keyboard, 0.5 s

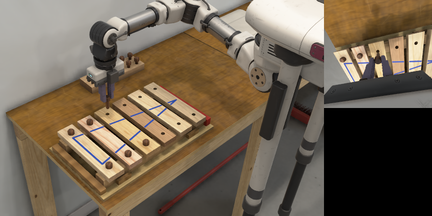R -142 850 1107, 0 100 0, 72 0 69, 19. Base. Camera 994, 3 63 78, 100 -4 0

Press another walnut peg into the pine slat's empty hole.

> a1 f27 k1 x19
